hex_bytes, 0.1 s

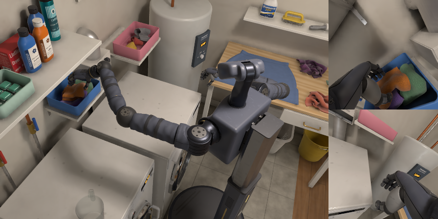R 339 1238 1499, -24 97 8, -58 -21 79, 42, tips 15 19 124, 21 75 125, 4 75 125, -13 76 122, -27 78 109. L -397 1082 1238, -31 95 2, 92 30 -26, 52, tips 15 -13 124, 21 -80 125, 4 -81 125, -13 -81 121, -28 -83 109. Base. Camera 2224, 4 71 70, 100 -6 0

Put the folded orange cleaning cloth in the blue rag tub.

8008008008008008008FA8008008008008008008008008008008008008008008007E28227A88327FE81574B800800800800800800800800800800800800800800800800800800
